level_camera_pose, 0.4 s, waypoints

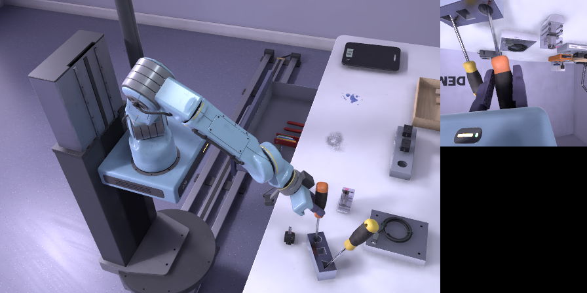R 189 930 730, 70 70 -11, -1 17 99, 30. Base. Camera 1253, -5 70 71, 100 7 0
R547732432570570489499517599030 B500500500

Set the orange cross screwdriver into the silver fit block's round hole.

R547733434569570485498523597000
